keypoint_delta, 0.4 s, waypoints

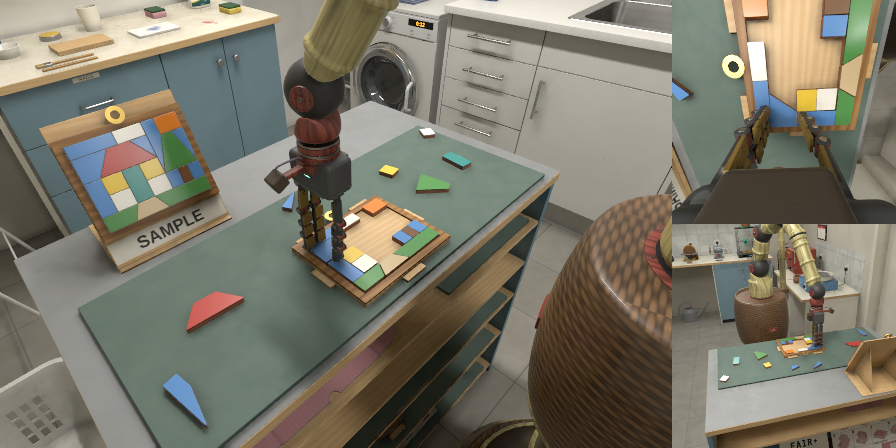R -37 496 556, 0 100 0, 69 0 -72, 48. Camera 545, -2 63 77, 100 4 0

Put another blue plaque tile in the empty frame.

R500475505510500482490500518
